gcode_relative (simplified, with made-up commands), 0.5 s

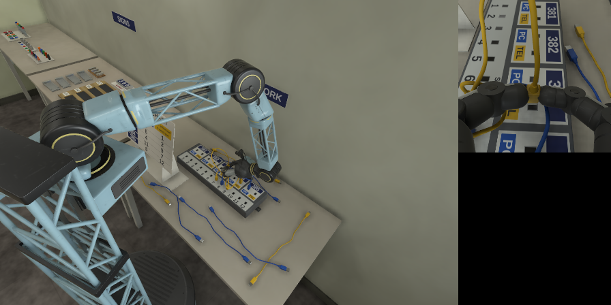R 601 -231 91, 24 82 -53, 95 -32 -5, 8, tips 0 -18 156, 30 98 176, 0 13 159, -30 99 175. Base. Camera -250 -558 1050, 68 26 -69, 41 -91 6

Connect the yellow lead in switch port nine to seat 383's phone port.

G91 G1 X0.1 Y0.0 Z-2.7 A0.3 B0.4 C0.1 S0.0
